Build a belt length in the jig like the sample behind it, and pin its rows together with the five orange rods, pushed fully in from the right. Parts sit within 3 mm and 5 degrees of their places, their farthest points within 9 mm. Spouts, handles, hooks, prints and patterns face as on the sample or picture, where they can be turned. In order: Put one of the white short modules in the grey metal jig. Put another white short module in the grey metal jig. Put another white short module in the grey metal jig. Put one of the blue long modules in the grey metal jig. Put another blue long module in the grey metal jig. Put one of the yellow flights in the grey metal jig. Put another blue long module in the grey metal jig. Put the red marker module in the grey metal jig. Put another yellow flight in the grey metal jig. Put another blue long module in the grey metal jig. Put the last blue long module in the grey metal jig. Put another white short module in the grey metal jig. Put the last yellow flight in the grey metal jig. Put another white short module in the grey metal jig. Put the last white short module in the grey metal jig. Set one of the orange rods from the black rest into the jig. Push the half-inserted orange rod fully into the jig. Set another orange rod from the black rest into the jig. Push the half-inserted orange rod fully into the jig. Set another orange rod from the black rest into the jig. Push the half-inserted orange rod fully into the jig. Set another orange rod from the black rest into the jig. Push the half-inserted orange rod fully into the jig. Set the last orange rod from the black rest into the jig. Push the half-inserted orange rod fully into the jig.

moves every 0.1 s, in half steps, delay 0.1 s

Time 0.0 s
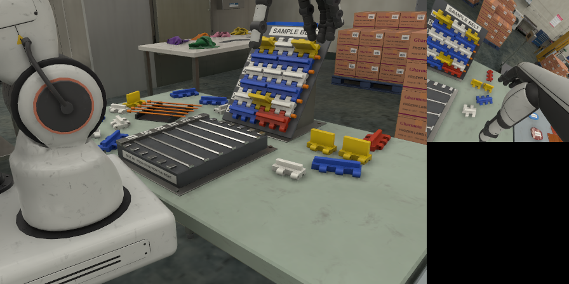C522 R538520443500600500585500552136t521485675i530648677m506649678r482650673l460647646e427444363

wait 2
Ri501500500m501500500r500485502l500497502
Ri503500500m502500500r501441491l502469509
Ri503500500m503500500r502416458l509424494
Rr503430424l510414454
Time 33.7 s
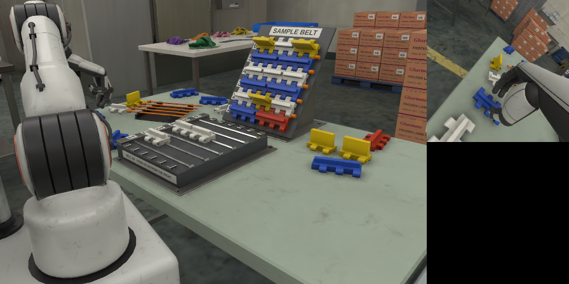C522 R389586566501600500574499567037t521537676i534595678m509595677r486557594l470555584e410513446

hold
hold
R500504497t500504500i500496500m500496500
R498514496
R497520494t500504500i500496500m500496500
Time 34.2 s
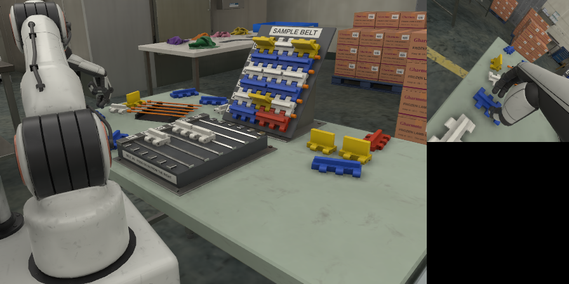C522 R389587566501600500574499567033t521539676i534593678m509593678r486557594l470555584e410512446

R500518497t500504500i500496500m500496500
R501510499i500496500m500496500
R503506497t500503500i500496500m500496500
R501502499t500503500i500496500m500496500
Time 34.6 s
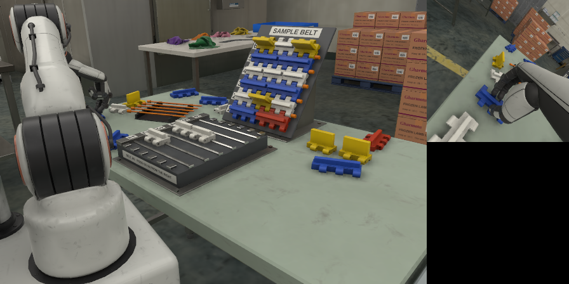C522 R389591566501600500574499567023t521544676i534588678m509588678r486557594l470555584e410513446

R501502499t500503500i500496500m500496500
R501504499t500504500i500496500m500496500
Rt500504500i500495500m500496500
Rt500504500i500501500m500495500
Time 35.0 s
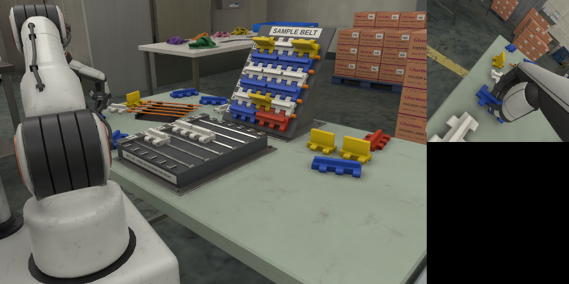C522 R389591566501600501574499567016t521547676i534585678m509583678r486557594l470555584e410513446

Rt500504500i500501500m500495500
Rt500504500m500495500
Rt500504500m499500500
Rt500501500i500499500m499499500
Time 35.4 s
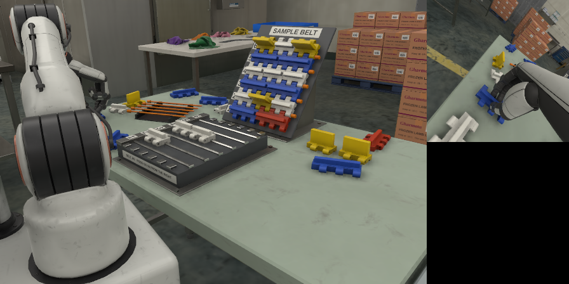C522 R389591566501600501574499567010t521551677i534584678m509579678r486557594l470555584e410513446

Rt501508497i499495499m499496498r500500498l500501498
Rt501515495i498492497m500492496r500500496l501500496
R501502496t502518494i498492497m500491496r500500496l501501496
R501500496r500500496l501501496
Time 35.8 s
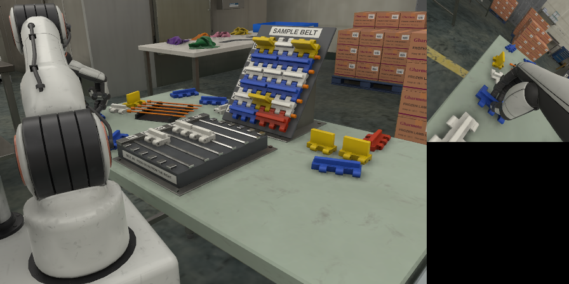C522 R389591566501600501574499567007t521552676i533582677m509578677r486557590l470556581e410513446

Ri499493498m499491496r500500496l501501496
R501498499t502517494r500500496
Rr499501496l500501497
Rr499501496l500500497
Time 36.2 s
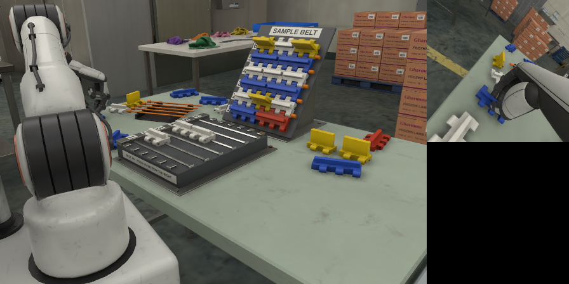C522 R389591566501600500574499567006t521552676i533582677m509578678r487557586l471557577e410513446

Rr499501496l500501497
R501494499
R503486497t501517494r500501497l500501498
R515472489
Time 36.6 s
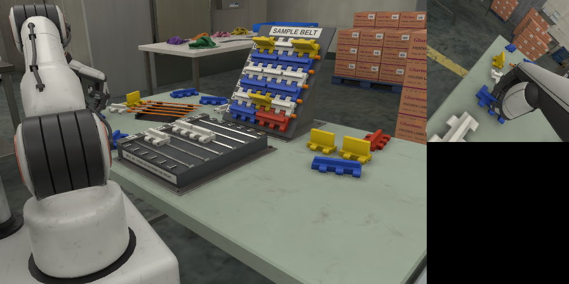C522 R389590566501600500574499567006t521553676i533582678m509578678r486558582l470558574e410513446

R532458477r500502498l500501498
R555456464
R574462449500498500500
R585470443500496500500r499502499
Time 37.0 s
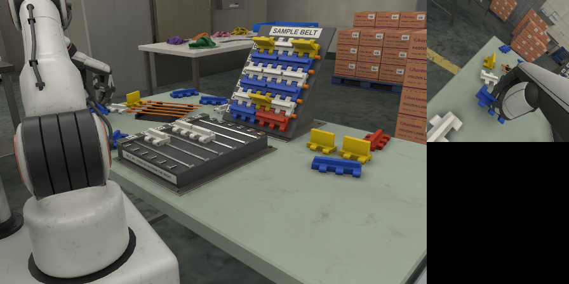C522 R400582559501600501574499568006t521553676i533582678m509578678r486560580l469559572e417497438

R585474443500494500500
R588478442499494499500
R588480440497496500500
R588482440497496500500
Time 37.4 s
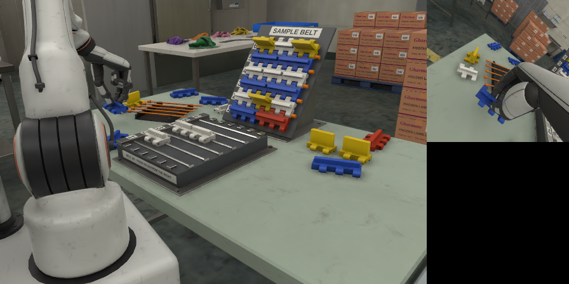C522 R419577546500600501571499571006t521553676i533582678m509578678r485561579l469559572e428481424

R589482441499496499500
R587482441499496499500
R585480443499496499500
R588480442499496499500
